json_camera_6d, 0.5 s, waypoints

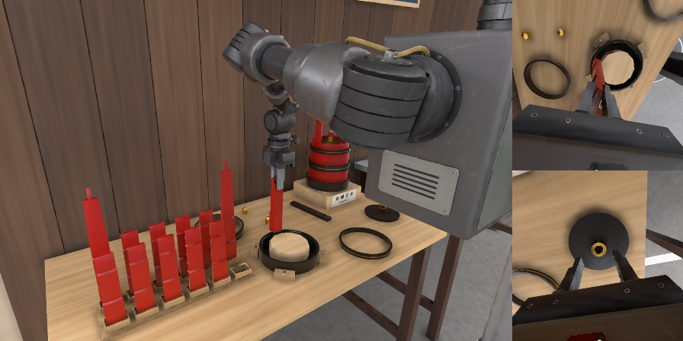R 523 114 1296, 0 94 34, 84 -19 51, 54. L 70 44 1030, 0 94 35, 55 29 -78, 16. Base. Camera 631, 0 -94 -35
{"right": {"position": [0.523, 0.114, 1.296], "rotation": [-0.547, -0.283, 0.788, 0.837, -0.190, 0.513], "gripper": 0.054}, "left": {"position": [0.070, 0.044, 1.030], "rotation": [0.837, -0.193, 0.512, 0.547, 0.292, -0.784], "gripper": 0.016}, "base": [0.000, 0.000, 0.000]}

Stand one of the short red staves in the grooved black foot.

{"right": {"position": [0.523, 0.114, 1.296], "rotation": [-0.547, -0.283, 0.788, 0.837, -0.190, 0.513], "gripper": 0.054}, "left": {"position": [0.068, 0.066, 1.038], "rotation": [0.837, -0.187, 0.515, 0.548, 0.286, -0.786], "gripper": 0.010}, "base": [0.000, 0.000, 0.000]}
